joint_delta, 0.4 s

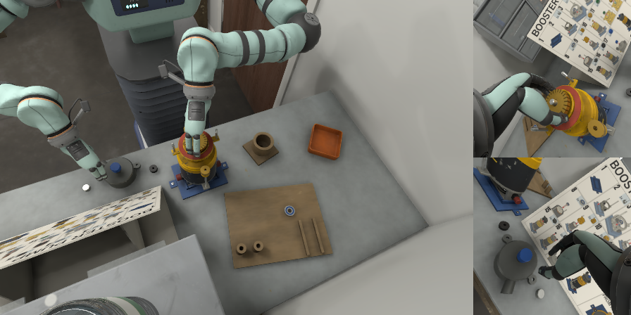R joints 18 69 -25 131 62 -73 60, 419 -266 92, 0 0 -100, 96 29 0, 17, tips 13 19 105, 12 60 106, 6 36 61. L joints 79 34 -59 109 79 -103 94, 489 -21 208, 0 0 -100, -92 39 0, 46, tips 13 -10 105, 20 -68 105, 5 -68 105. Torso joints 229. Base. Camera 803 -100 760, -38 25 -89, 40 91 8

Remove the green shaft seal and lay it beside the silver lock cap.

R715397402561600184800499t500500500i500500500m500500502 L512504504502517492505485t500477496i499511498m500513497 B500500500
